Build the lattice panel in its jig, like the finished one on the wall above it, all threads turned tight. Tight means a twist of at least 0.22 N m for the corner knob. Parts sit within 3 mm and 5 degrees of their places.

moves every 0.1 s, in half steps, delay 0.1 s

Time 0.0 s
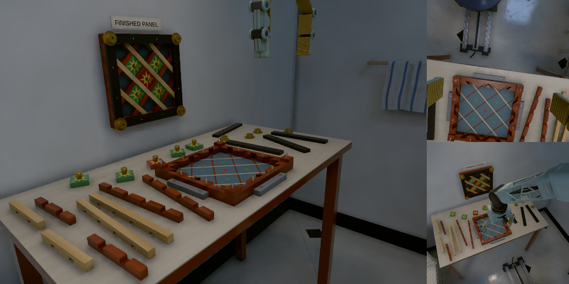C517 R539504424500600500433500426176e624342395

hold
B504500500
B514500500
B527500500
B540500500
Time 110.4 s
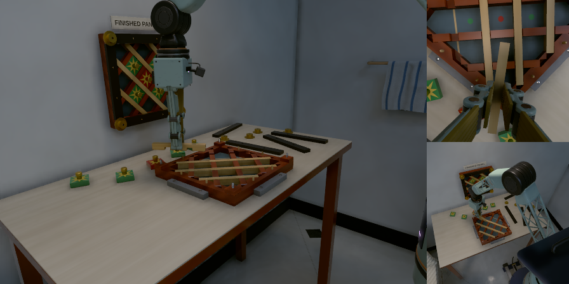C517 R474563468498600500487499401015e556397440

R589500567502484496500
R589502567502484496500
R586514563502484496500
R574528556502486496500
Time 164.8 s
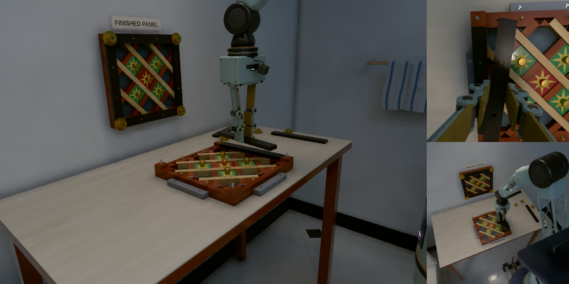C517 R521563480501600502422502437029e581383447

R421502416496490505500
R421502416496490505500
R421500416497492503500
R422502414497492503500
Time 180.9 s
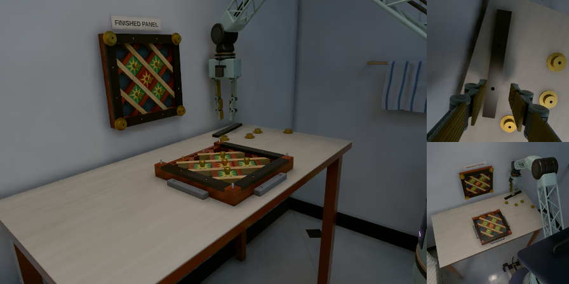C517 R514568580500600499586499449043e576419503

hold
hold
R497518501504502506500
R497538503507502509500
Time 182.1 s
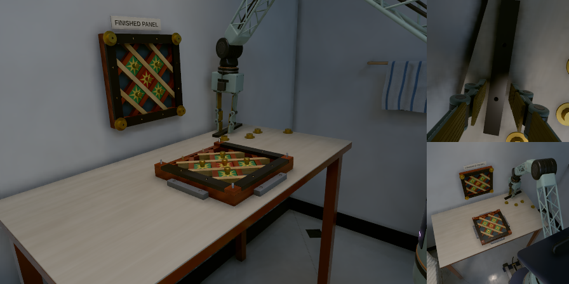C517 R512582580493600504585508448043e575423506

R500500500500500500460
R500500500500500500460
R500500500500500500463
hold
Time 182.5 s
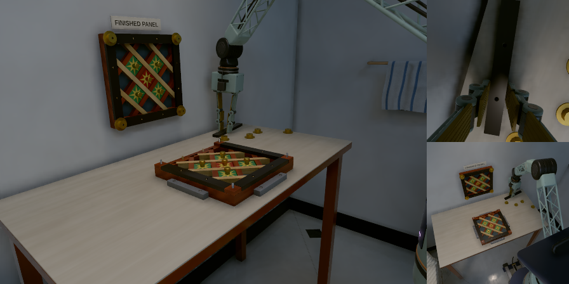C517 R512582580493600504585508448030e575422506

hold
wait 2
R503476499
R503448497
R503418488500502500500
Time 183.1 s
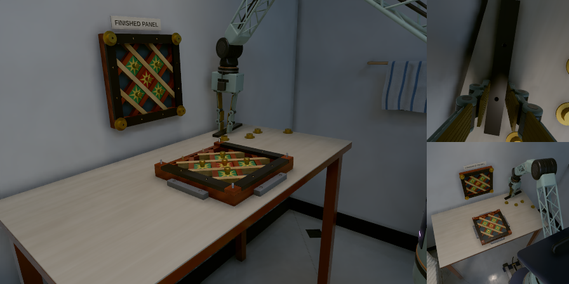C517 R512581581493600504585508448029e575422505

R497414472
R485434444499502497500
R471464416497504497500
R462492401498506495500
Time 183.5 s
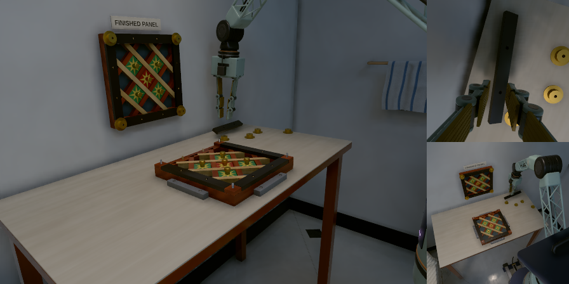C517 R512564574492600505584509447029e579411497

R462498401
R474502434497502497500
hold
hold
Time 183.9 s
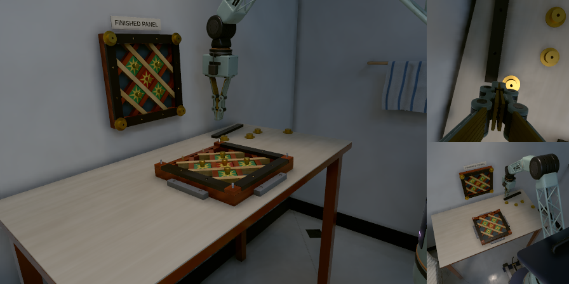C517 R505563557495600505583507445000e574406486

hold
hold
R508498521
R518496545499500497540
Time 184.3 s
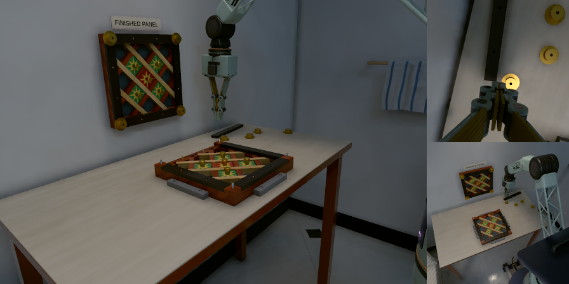C517 R504563556495600504583506444000e574407486

R530496572497500497540
R535500587495500496540
R539506595495500496533
R536514589498500495500
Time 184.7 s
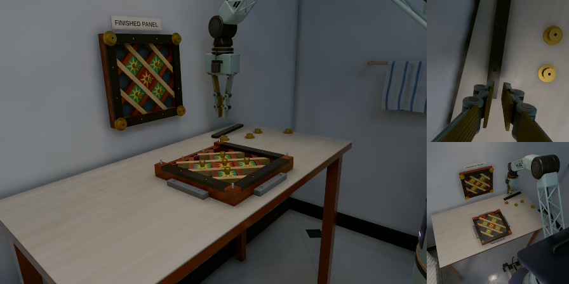C517 R509562566497600502583504444016e576411494

R525526563
R514532534501500498500
R505524513
hold
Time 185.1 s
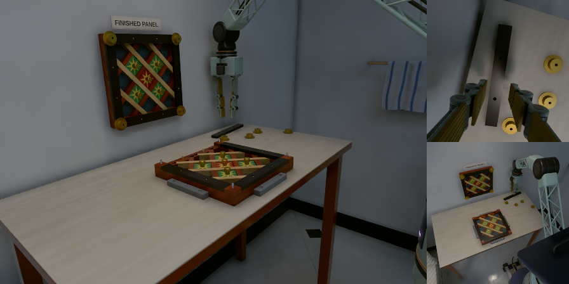C517 R515566582500600499583500444042e577420505

hold
hold
R500520500
R500540500
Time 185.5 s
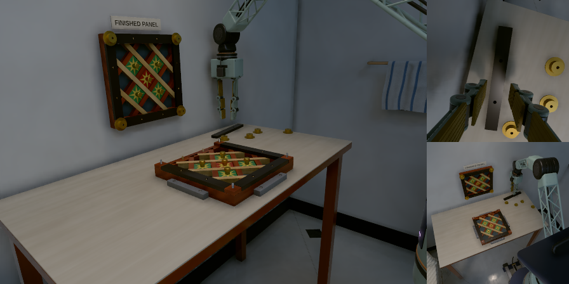C517 R516568583500600500583500444042e577420505

R500556500
R498552499502500501500
R500544500
R501536498
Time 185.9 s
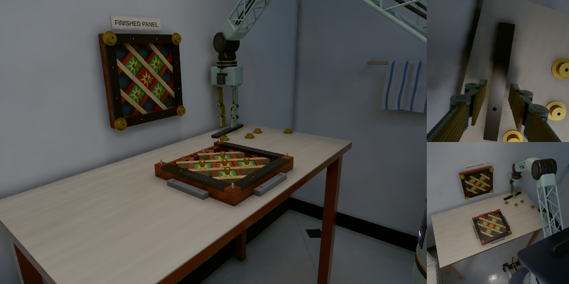C517 R516577583500600500583500444042e575425508

R501520498
R500506500
hold
R499500502500500500460
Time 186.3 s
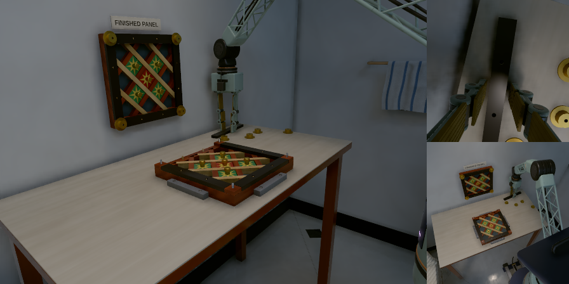C517 R516583583500600500583500444042e574427509

R500500500500500500460
R500500500500500500460
hold
R500500500500500500467
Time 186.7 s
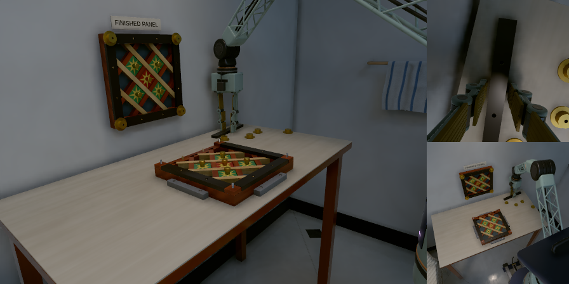C517 R516583583500600500583500444033e574427509

hold
hold
hold
R500476500
R498448499
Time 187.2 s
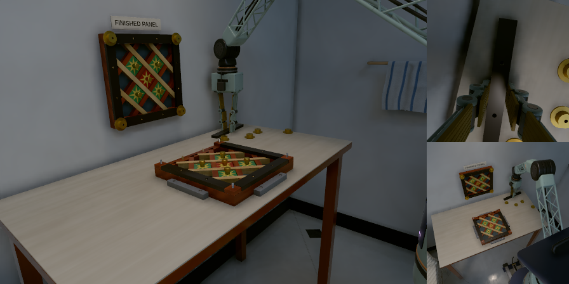C517 R516583583500600500583500444029e574427509

R497418492
R493414480
R483432449498502499500
R471462420499504497500
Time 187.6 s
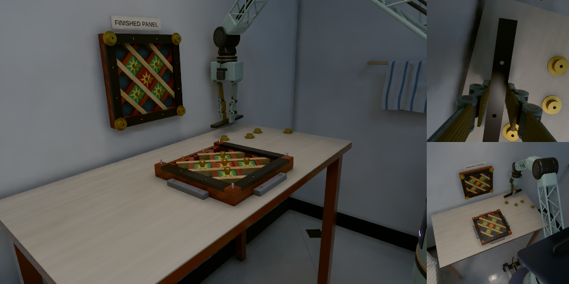C517 R515568581499600501583501444029e577419503

R463490404499504497500
R463498399499504497500
R465500400497504501500
R465500400497504501500
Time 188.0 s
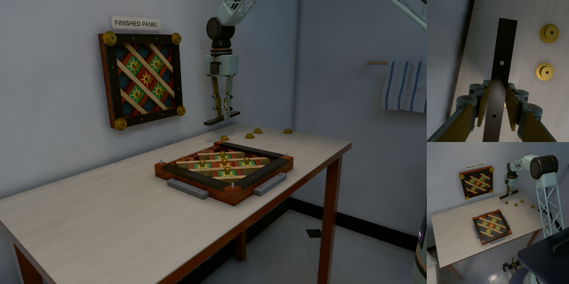C517 R509564566500600502581501442029e574411491

R465498400
R463500399496504500500
R465500400
R465500400496504500500
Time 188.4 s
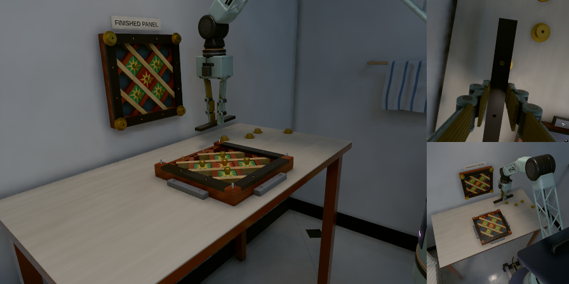C517 R501564542500600502579501439029e570405480

R465500400498504499500
R465498400498504499500
R465500400497504501500
R465502400496504500500
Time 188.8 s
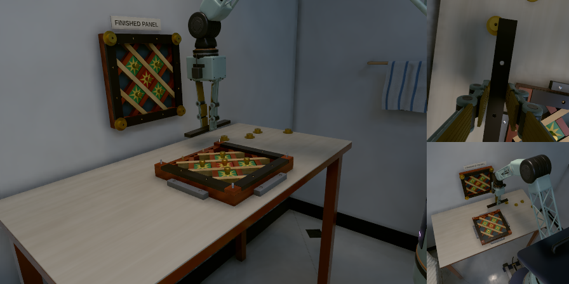C517 R493563521500600502578501437029e566401468

R464500402496504500500
R462502401496504500500
R463506404497504501500
R467514410
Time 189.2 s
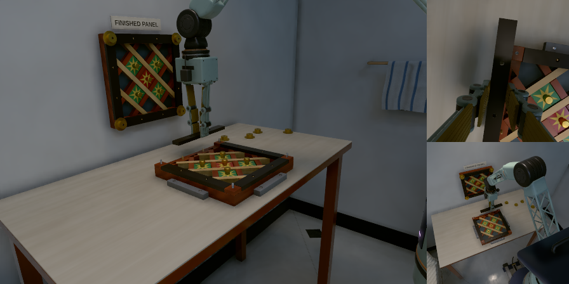C517 R486564500500600501576501435029e561399457

R479526437497502501500
R488534467
R495526491
hold
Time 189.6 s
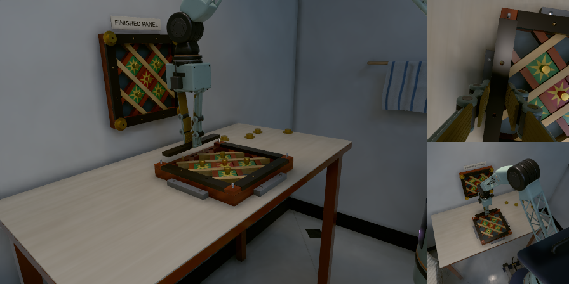C517 R481569486500600502575501433029e556400450

hold
hold
R500508500
R500512500
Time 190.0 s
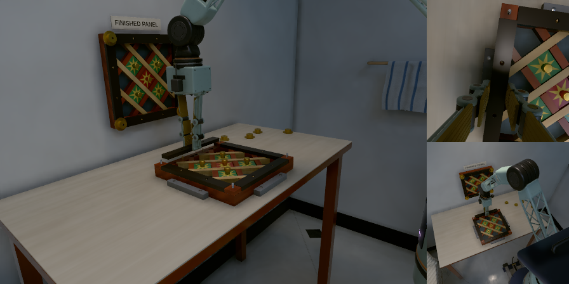C517 R481570486500600500575500433029e556401451

R500516500
R502516501
R500520500
R500520500
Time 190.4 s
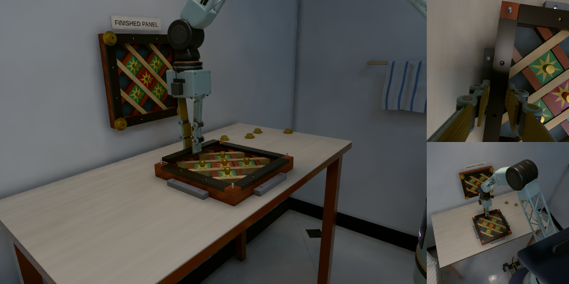C517 R481573486500600500575500433029e554403452

R500512500
hold
hold
hold
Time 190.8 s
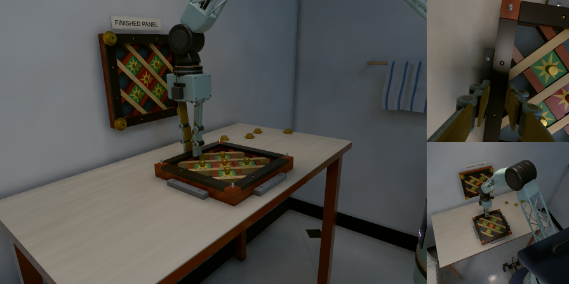C517 R481575486500600500575500433029e553404452

R500502500500500500511
hold
hold
hold
hold
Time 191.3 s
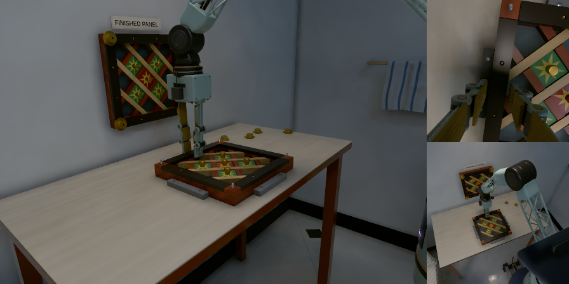C517 R481576486500600500575500433040e553404452

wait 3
R502474501
R504450506500504500500
R513434530500520500500
R522444555498538499506
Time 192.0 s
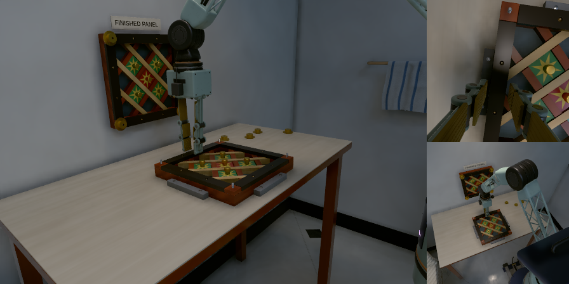C517 R481571487500600500574501433040e556401451

R532464577498552499500
R536486588500558500500
R539502591501562498500
R539502591501562498500
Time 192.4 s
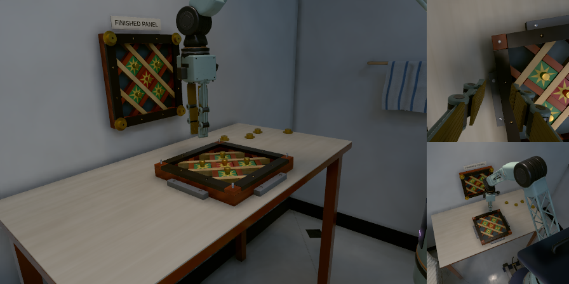C517 R487562501499600500547500412046e563398458

R539500591501562498500
R539500591503562499500
R539500591503560499500
R539500591503560499500
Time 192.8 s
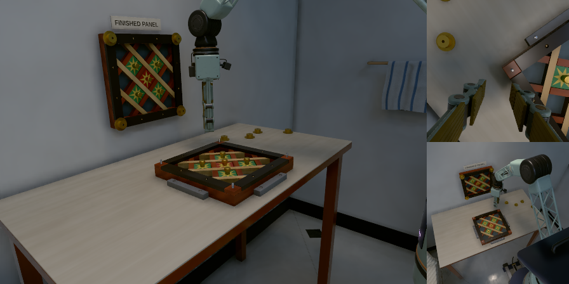C517 R495563520500600499504499400046e567400469

R538502593503560499500
R539502591503562499500
R538504588503560499500
R536510583503556499500
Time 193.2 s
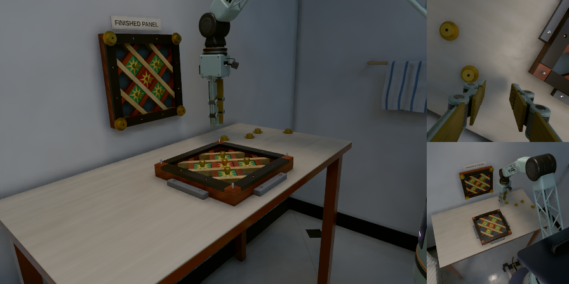C517 R503563539500600499460499408046e572403479

R526524561503540499500
R515534535503522499500
R505526513504508500500
R501510503504502500500
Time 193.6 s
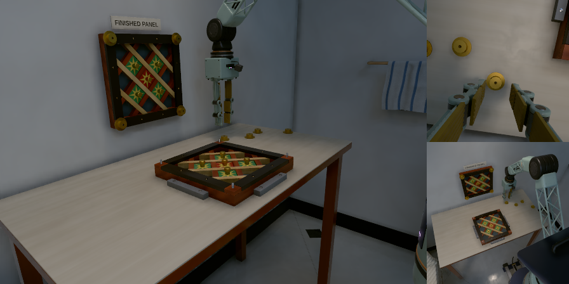C517 R509567552500600498434499425046e574408488

hold
hold
R501518498
R501538498
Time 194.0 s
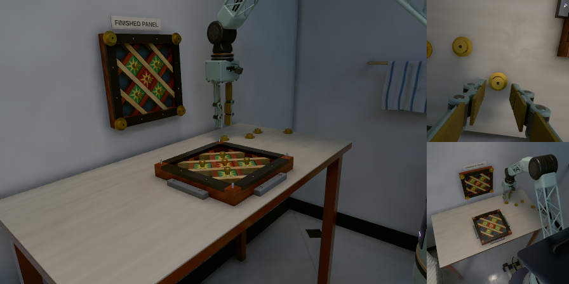C517 R509568553500600500433500426046e573408488

R500552500
R498550499
R501542498
R501536498
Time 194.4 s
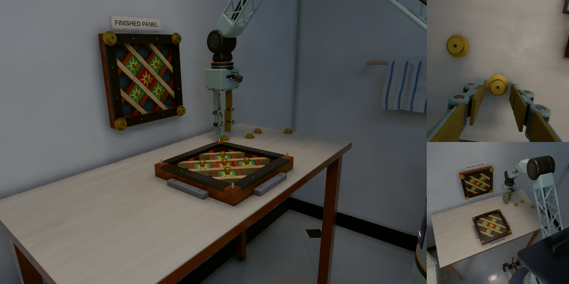C517 R510576553500600500433500425046e570413491

R500520500
hold
hold
R500498500500500500460
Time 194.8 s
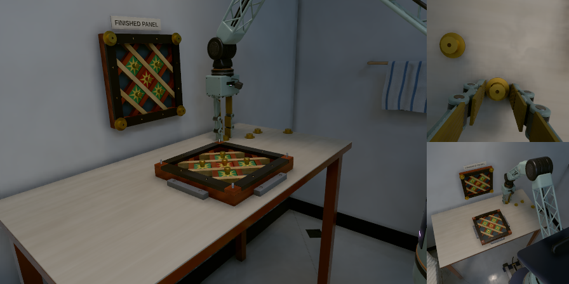C517 R509582552500600500433500425046e569415492

R500500500500500500460
R500500500500500500460
R500500500500500500460
hold
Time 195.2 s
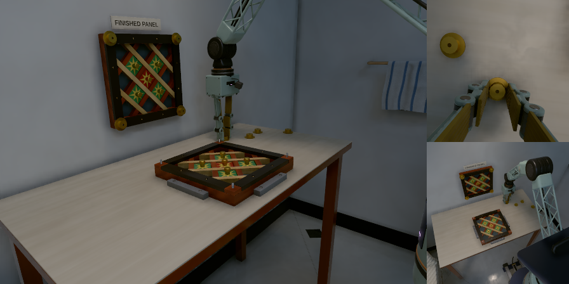C517 R509582552500600500433500425028e569415492

hold
hold
hold
R500474500
R500444500
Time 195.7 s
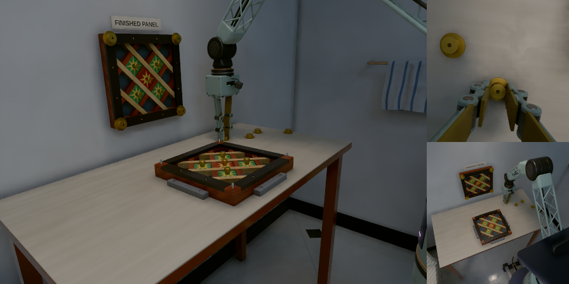C517 R509582552500600500433500425027e569415492

R498412495500496500500
R494406484498490499500
R484424452499474497500
R470456422499456497500
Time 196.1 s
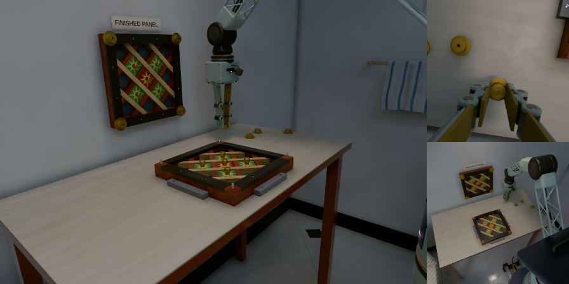C517 R509567551499600500436500423027e574407486

R462484401501444498500
R459496398498440499500
R460506396498440499500
R463514404496444500500
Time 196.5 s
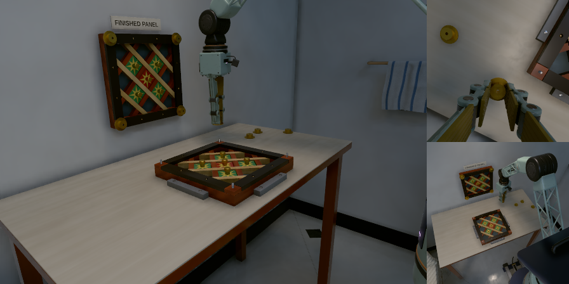C517 R502561533500600502468502405027e571400474

R474524430496460500500
R487534464496478500500
R494528489
R499510497
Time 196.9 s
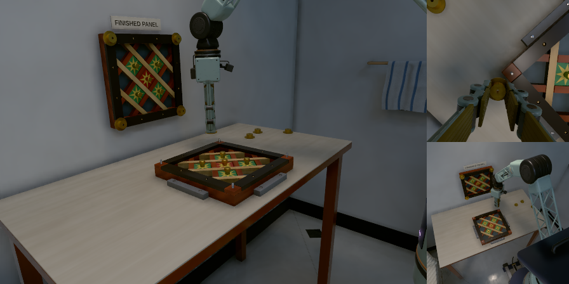C517 R496565518501600501498501400027e566400467

R500500500499500502500
hold
R503500499
R515500491
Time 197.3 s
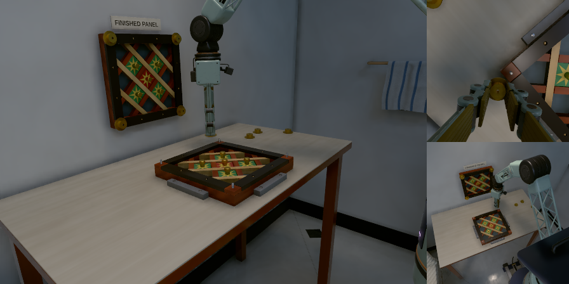C517 R496567518500600500498500400027e566401468

R526500481
R532502477
R531500479
R522504483
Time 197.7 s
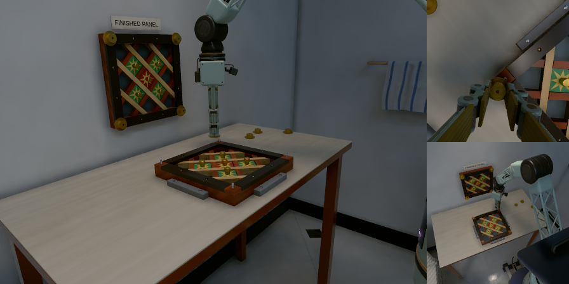C517 R500567514499600501498501400027e568398466

R513506490
R503510497
R503514499
R500518500
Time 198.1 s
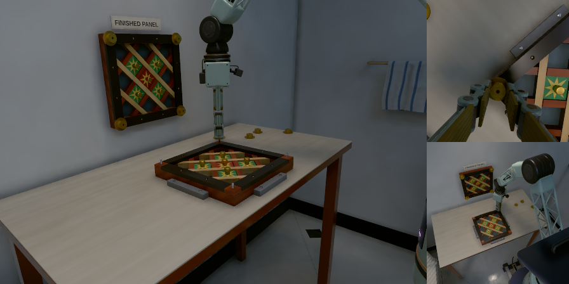C517 R503568512500600500498500400027e569397465

R500518500
R500512500
hold
hold
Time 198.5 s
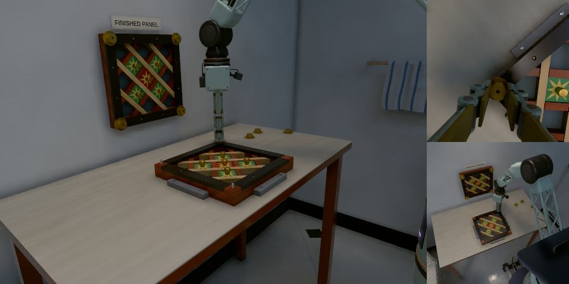C517 R504571512500600500498500400027e568399466

R500504500500534500500
R500504500500568500500
R500504500500584500500
R500504500500586500500
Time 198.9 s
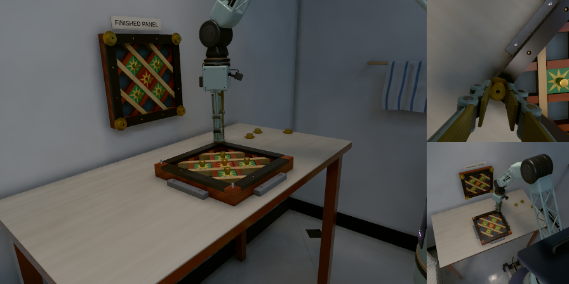C517 R504571512500600500475500403027e568399466

R500504500500586500500
R500504500500586500500
R500504500500586500500
R500504500500586500500
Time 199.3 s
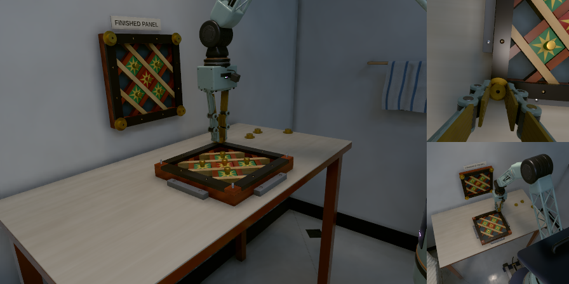C517 R504571512500600500429500430027e568399467

R500504500500586500500
R500504500500586500500
R500504500500584500500
R500504500500584500500
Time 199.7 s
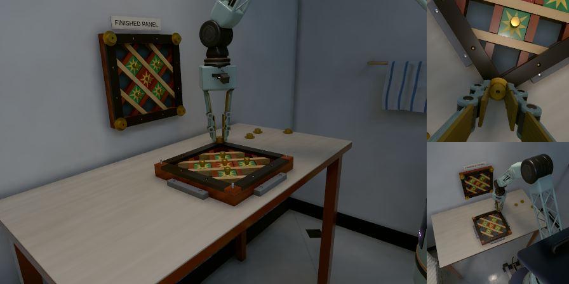C517 R504571512500600500400500492027e568399467

R500504500500586500500
R500504500500586500500
R500504500500586500500
R500504500500586500500
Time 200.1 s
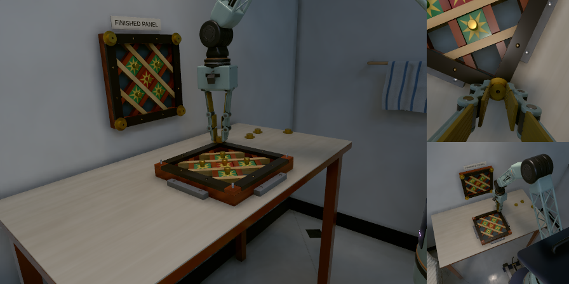C517 R504571512500600500410500544027e568399467

R500504500500586500500
R500504500500586500500
R500504500500586500500
R500504500500584500500
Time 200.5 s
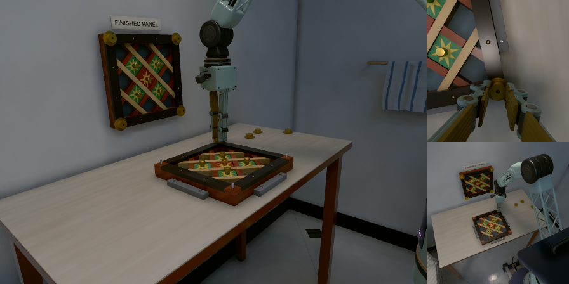C517 R504571512500600500459500591027e568399467

R500504500500584500500
R500504500500584500500
R500504500500570500500
R500504500500552500500
